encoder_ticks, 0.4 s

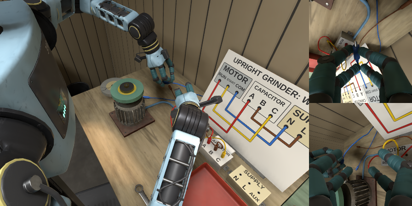R joints 18 22 -39 116 43 -56 140, 465 54 998, 42 75 -51, 18 -62 -77, 60, tips 19 -39 131, 19 38 132, -19 23 131, -19 -23 131. L joints 74 72 -88 128 68 -60 -73, 448 201 979, 35 -24 -91, 66 75 6, 6, tips 18 3 129, 19 -19 136, -19 -7 130, -19 7 131. Torso joints 764. Base. Camera 216 -342 1453, 22 66 -72, 95 -33 -2
2252,2293,1603,3371,2539,1411,3636,60,19,-39,131,19,38,132,-19,23,131,-19,-23,131,2895,2867,1047,3499,2818,1368,1222,6,18,3,129,19,-19,136,-19,-7,130,-19,7,131,764,0,0,2048

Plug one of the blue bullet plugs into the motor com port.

2307,2217,1622,3257,2747,1395,3609,60,19,-38,131,19,38,132,-19,23,131,-19,-23,131,2911,2840,1034,3535,2749,1410,1283,0,18,-2,127,19,-6,132,-19,-6,130,-19,6,130,764,0,0,2048
